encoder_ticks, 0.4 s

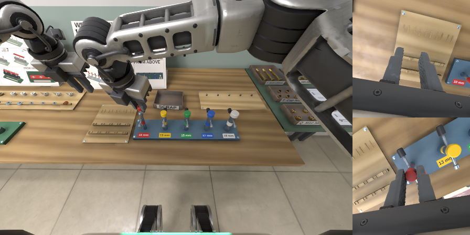R joints 104 -10 -99 81 -89 86 -73, 408 118 136, 25 -8 -97, -29 -96 0, 18. L joints 112 63 -108 104 -88 79 -141, 472 312 155, 21 -1 -98, -1 -100 0, 25. Torso joints 357. Base. Head 0 50. Camera 117 1 425, 64 0 -77, 0 -100 0
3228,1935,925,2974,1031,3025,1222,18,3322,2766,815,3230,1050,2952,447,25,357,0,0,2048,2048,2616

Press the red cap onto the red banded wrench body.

3217,1922,917,2966,1022,3015,1230,0,3322,2767,814,3230,1050,2952,446,25,357,0,0,2048,2048,2616
